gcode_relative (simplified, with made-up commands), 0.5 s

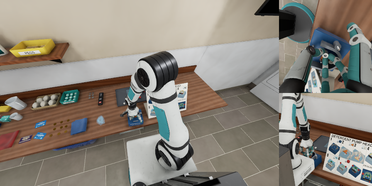R 412 145 98, 0 0 -100, 85 -52 0, 13, tips 0 -15 146, 89 -29 145, 9 11 146, -9 11 146, -89 -29 145. Base. Camera 17 172 881, 63 -14 -76, -21 -98 0

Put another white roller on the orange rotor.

G91 G1 X0.0 Y0.0 Z0.0 A0.0 B0.0 C0.0 S15.6
M100 (thumb) 0.0 -7.4 4.1
M100 (middle) 3.7 5.9 3.7
M100 (ring) -4.3 5.2 2.7
